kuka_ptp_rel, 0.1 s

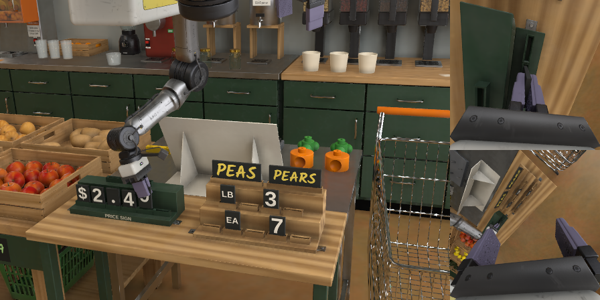R joints 79 34 -72 115 -90 89 31, 450 -70 620, -1 27 -96, 75 -63 -19, 94. L joints -1 19 -109 87 -25 -77 -64, -31 50 91, 32 0 -95, 0 -100 0, 6. Torso joints 723. Camera 666 -1267 741, -30 89 -34, 95 31 -3

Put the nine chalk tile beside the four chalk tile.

L: PTP_REL {A1 -0.06, A2 -0.18, A3 0.04, A4 -0.81, A5 -0.05, A6 0.56, A7 0.25}
L: GRIP(0.3)
